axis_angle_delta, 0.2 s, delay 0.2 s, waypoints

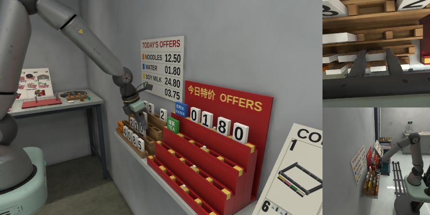R 516 14 103, 34 1 -94, 1 -100 0, 35. Base. Camera 184 -683 408, 50 82 -28, 85 -52 0

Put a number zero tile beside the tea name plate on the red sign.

position: -2.5 -3.8 6.4; rotation: -0.87 -0.49 -0.11 0.4; gripper: 2.6
base: 0.0 0.0 0.0
